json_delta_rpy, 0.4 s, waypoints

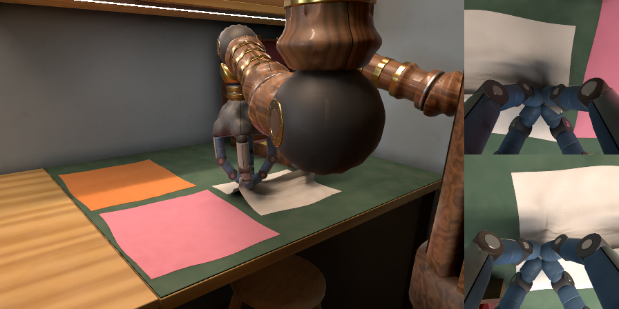R 465 -105 45, -7 9 -99, 58 82 4, 7, tips 0 -14 175, 11 -1 173, 0 12 174, -12 1 174. L 434 73 44, -3 -12 -99, -82 57 -4, 5, tips 0 13 176, 10 1 174, 1 -11 174, -12 -2 175. Base. Camera -223 471 324, 85 -46 -28, -47 -88 3

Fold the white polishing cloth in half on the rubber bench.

{"right": {"position": {"x": -0.8, "y": 3.9, "z": 2.8}, "rotation": {"roll": -0.2, "pitch": -0.6, "yaw": 0.0}, "grip": 0.02, "thumb": {"thumb_x": 0.0, "thumb_y": 0.0, "thumb_z": 1.0}, "index": {"index_x": 1.0, "index_y": 1.0, "index_z": 1.0}, "middle": {"middle_x": 0.0, "middle_y": -1.0, "middle_z": 0.0}, "ring": {"ring_x": 0.0, "ring_y": -1.0, "ring_z": 0.0}}, "left": {"position": {"x": -0.1, "y": 0.0, "z": 0.0}, "grip": 0.00, "thumb": {"thumb_x": 0.0, "thumb_y": -3.7, "thumb_z": -2.0}, "index": {"index_x": -2.9, "index_y": -0.9, "index_z": -1.1}, "middle": {"middle_x": -0.6, "middle_y": 3.7, "middle_z": -1.6}, "ring": {"ring_x": 5.8, "ring_y": 1.2, "ring_z": -3.1}}, "base": {"forward": -0.1, "left": 0.0, "turn_left": 0.0}}
